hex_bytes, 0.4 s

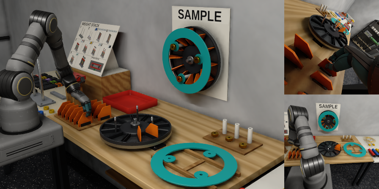R -271 570 1472, 10 99 9, 64 1 -77, 2, tips 13 31 105, 18 44 106, 3 46 105. Base. Camera 1430, -1 31 95, 100 4 0

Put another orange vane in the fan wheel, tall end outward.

8C784E4708017F4800FFF80C82A7FC8037F37F1800800800800800800
